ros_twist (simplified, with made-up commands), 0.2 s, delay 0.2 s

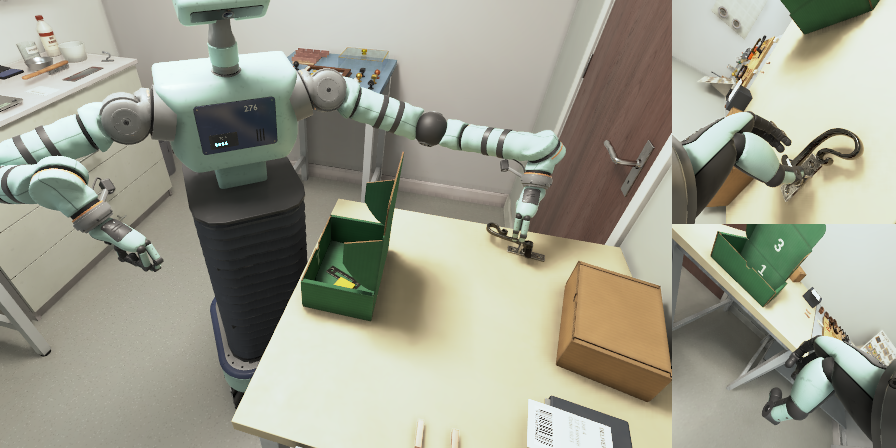R 386 -253 131, 0 0 -100, 68 73 0, 21, tips 14 16 90, 14 63 91, 5 37 62. L 501 575 58, 6 6 -100, -70 72 0, 32, tips 13 -17 105, 18 -61 106, 3 -62 105. Base. Camera 1011 -108 677, -72 29 -63, 37 93 1

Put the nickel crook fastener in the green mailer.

right_twist: {linear: {x: 0.000, y: 0.000, z: 0.000}, angular: {x: 0.00, y: 0.00, z: 0.00}}
right_gripper: {position: 0.022}
right_thumb: {thumb_x: 0.000, thumb_y: 0.000, thumb_z: 0.000}
right_index: {index_x: 0.000, index_y: 0.000, index_z: 0.000}
right_middle: {middle_x: 0.000, middle_y: 0.000, middle_z: 0.000}
left_twist: {linear: {x: 0.005, y: 0.003, z: -0.037}, angular: {x: 0.00, y: 0.00, z: 0.00}}
left_gripper: {position: 0.032}
left_thumb: {thumb_x: 0.000, thumb_y: 0.000, thumb_z: 0.000}
left_index: {index_x: 0.000, index_y: 0.000, index_z: 0.000}
left_middle: {middle_x: 0.000, middle_y: 0.000, middle_z: 0.000}
cmd_vel: {linear: {x: 0.000, y: 0.000}, angular: {z: 0.00}}
